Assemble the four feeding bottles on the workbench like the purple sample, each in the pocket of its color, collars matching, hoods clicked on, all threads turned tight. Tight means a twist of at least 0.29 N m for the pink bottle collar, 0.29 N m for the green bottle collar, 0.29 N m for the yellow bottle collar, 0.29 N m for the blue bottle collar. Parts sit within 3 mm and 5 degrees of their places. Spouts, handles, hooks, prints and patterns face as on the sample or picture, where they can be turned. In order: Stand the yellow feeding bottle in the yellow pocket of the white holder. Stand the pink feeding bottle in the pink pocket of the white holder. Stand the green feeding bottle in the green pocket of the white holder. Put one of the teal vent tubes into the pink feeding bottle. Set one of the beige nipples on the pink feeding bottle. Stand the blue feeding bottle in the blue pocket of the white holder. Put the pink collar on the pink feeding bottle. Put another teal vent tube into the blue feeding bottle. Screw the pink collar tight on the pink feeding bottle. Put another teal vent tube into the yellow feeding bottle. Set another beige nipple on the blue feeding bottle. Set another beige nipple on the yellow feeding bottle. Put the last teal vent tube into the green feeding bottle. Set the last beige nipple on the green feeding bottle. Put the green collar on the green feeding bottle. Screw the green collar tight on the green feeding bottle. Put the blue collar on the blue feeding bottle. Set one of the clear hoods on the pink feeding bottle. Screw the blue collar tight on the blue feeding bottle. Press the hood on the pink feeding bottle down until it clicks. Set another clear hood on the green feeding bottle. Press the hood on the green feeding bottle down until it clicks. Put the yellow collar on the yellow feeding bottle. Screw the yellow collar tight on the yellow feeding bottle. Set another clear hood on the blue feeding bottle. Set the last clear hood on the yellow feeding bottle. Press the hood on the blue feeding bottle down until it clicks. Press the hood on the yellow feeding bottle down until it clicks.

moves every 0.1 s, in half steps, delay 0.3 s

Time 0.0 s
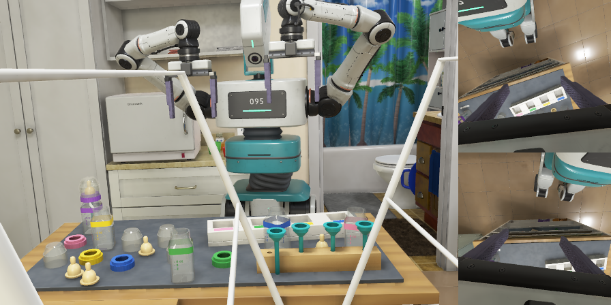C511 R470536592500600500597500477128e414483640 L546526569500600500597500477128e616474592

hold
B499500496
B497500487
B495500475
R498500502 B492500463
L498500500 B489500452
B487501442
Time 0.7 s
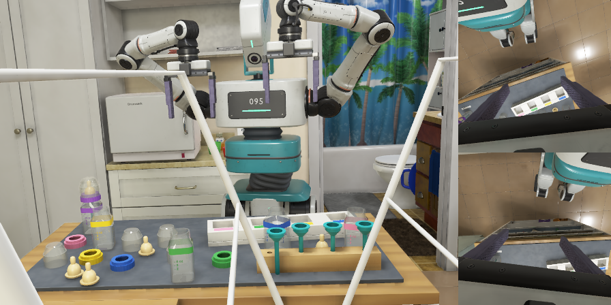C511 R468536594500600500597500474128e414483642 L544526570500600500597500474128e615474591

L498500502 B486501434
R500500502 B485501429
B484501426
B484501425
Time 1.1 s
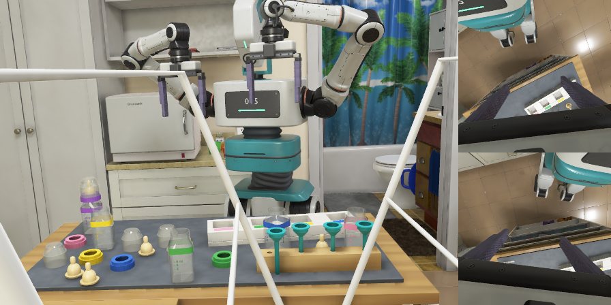C511 R460536610500600500591500459128e414483664 L531526574500600500591500459128e606474585

B484501426
B485501430
B486501435
B487501442
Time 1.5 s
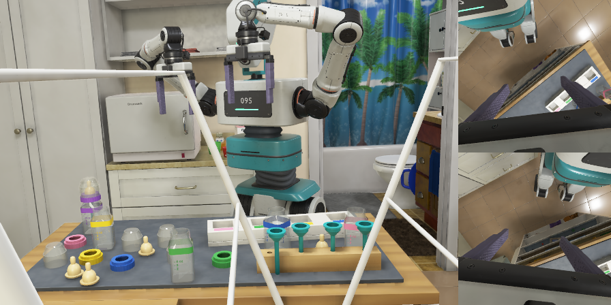C511 R452536634500600500580500440128e419483697 L513526583500600500580500440128e589473577

B489501451
B492501462
R500500498 L500500498 B495500474
R499500496 B497500486
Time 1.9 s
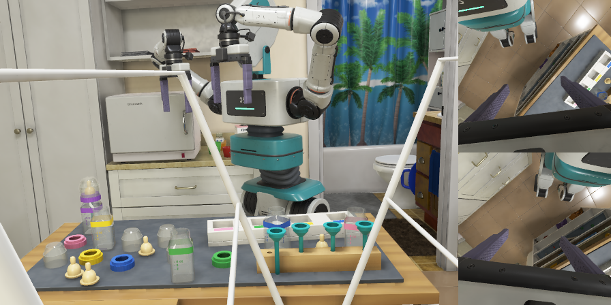C511 R451536658500600500565500424128e434483729 L500526595500600500565500424128e570473572

L502500498 B503500496
B516500500
B532500501
B545500500
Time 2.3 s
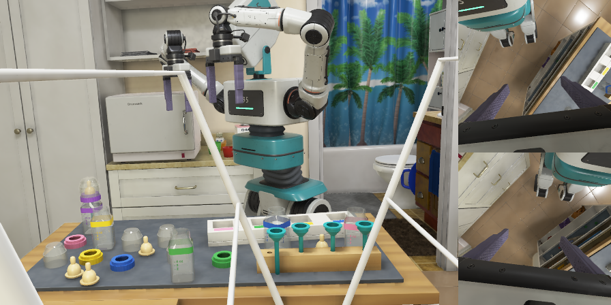C511 R451536663500600500561500421128e438483735 L496526598500600500561500421128e565473572

B552500500
B550500500
B542500500
B529500500
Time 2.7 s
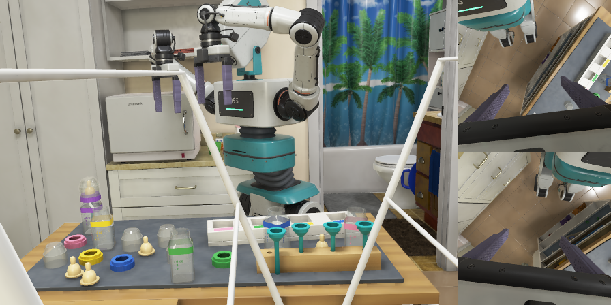C511 R439536653500600500561500421128e428483728 L485526588500600500562500421128e556474564

B513500500
hold
hold
hold
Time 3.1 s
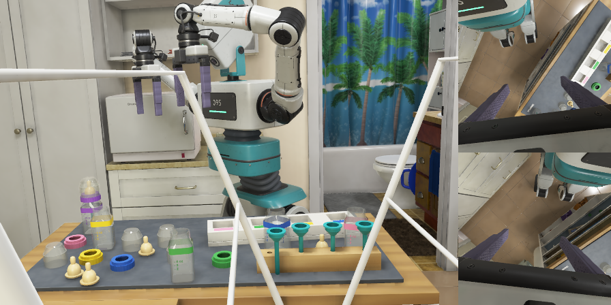C511 R425536642500600500562500421128e412483715 L471526577500600500562500421128e541474552

hold
hold
hold
hold
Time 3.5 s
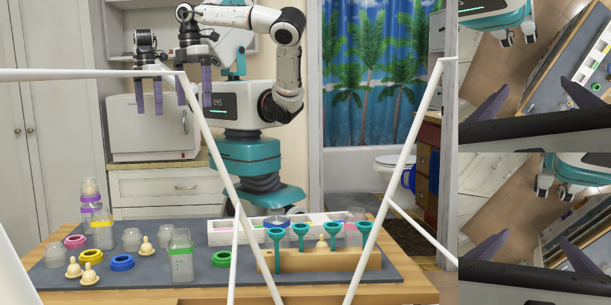C511 R426536643500600500562500421128e413483716 L472526578500600500562500421128e541474553

B501500505
B503500514
B507500525
B510500535
B512501545
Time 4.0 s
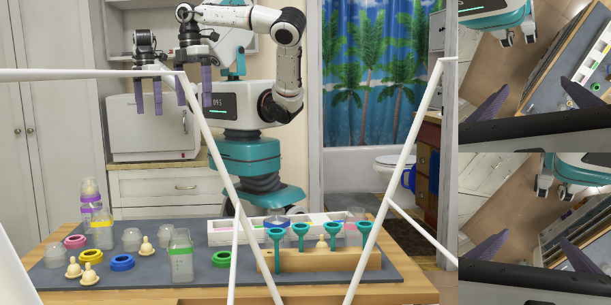C511 R426536642500600500562500422128e413483715 L473526578500600500562500422128e542474553

R500500498 L502500498 B514501553
R502500498 B516501560
B517501567
B518501572
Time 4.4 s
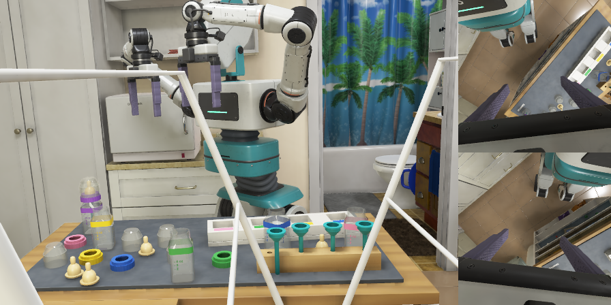C511 R426536629500600500571500430128e405483702 L479526570500600500571500430128e550474553

B519501575
B520501577
B521502578
B520502577
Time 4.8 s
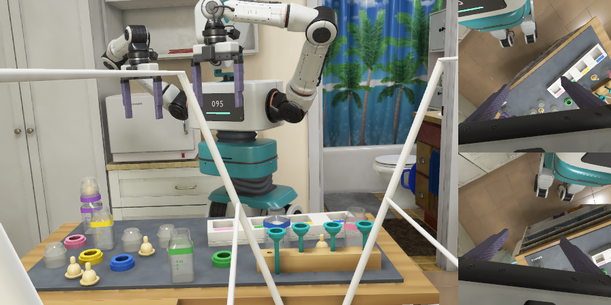C511 R429536604500600500584500446128e393483672 L494526558500600500584500446128e565474556

B519501574
B518501570
B517501565
B515501558
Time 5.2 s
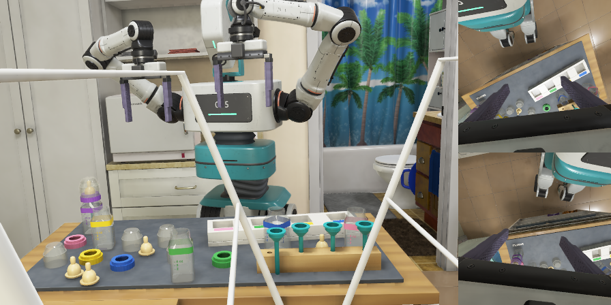C511 R439536575500600500595500470128e387483627 L514526548500600500595500470128e586474566

B513501550
B511500541
B508500532
L498500500 B506500522
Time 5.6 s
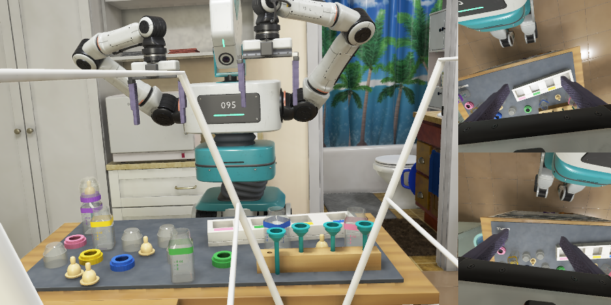C511 R451536558500600500599500488128e390483599 L530526544500600500599500488128e596474575

B503500511
R498500502 L498500500
hold
hold
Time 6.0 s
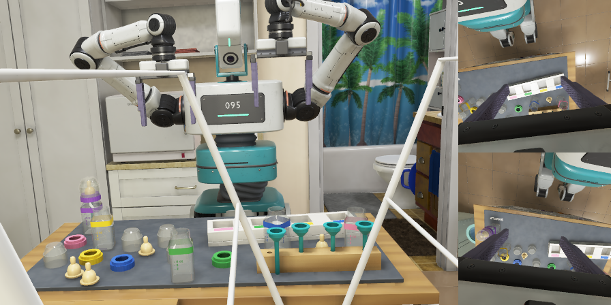C511 R456536551500600500600500495128e393483588 L536526544500600500600500495128e600474580

hold
R500502498500502500500 L502502498
R490508489502510500500 L505508491500502500500
R481518476506520499460 L509516479498504500460
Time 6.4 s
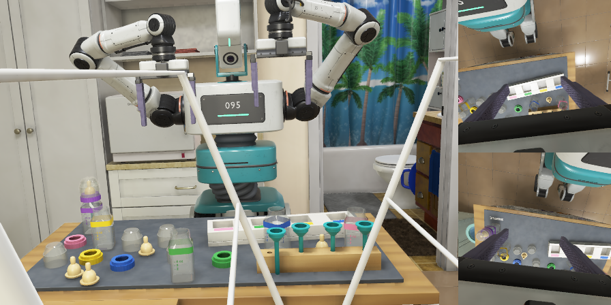C511 R456536552500600500600500495128e392483589 L535526544500600500600500495128e600474579

R464536456510538499460 L521532457498506500460
R447552438512554496460 L530546438498508500460
R440560425513564494500e484532484 L534556425496512501460e517532474
R435562422515568492500e488530483 L536560421494512501468e515532476
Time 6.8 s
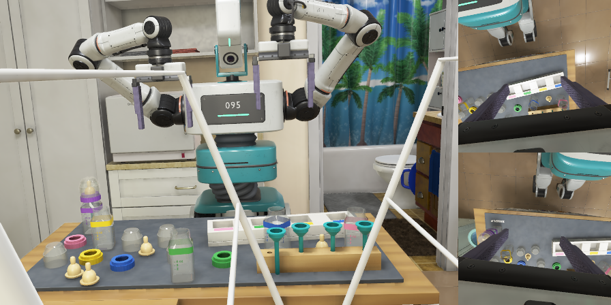C511 R453539548501600503599500484128e392484588 L537529541500600499600500493128e600475578

R433564422513568492460 L540560418494512501500e515534474
R433564420511570490480 L540560418494512501500e512536472
R433564420509570489500 L540562418494512501500e508538473
R435564420506568487500e484552482 L540562418494514501500e504538471
